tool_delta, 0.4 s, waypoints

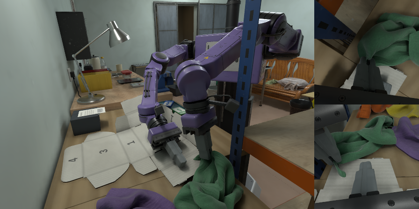R 48 310 386, 43 42 -80, -88 0 -47, 0. L 118 287 386, 17 97 -16, -71 0 -70, 4. Base. Camera 340, -2 33 94, 100 6 0

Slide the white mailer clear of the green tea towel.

R481495509501495500501 L505504483500501500499 B500500500
